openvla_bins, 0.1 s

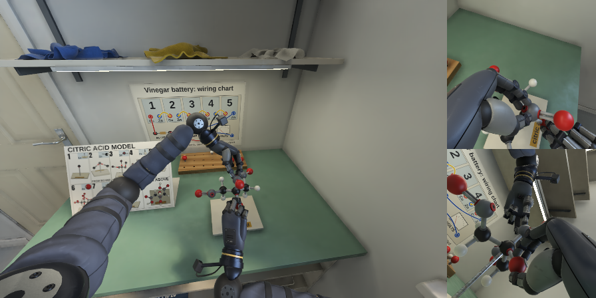R 48 198 525, 37 -29 88, -21 -95 -22, 20, tips 12 21 125, 23 55 122, 5 57 123, -10 44 55, -22 42 51. L 41 90 538, 22 97 -11, -73 9 -68, 9, tips 15 -36 124, 24 -59 126, 6 -61 126, -10 -40 64, -21 -39 57. Base. Head 22 33. Camera 591, 0 -84 -55

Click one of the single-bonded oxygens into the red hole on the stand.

128 130 127 128 128 127 15 128 128 128 129 129 129 128 128 128 128 128 128 128 128 128 128 126 128 128 128 128 0 128 128 128 128 128 128 128 128 128 128 128 128 128 128 128 128 128 128 128 128
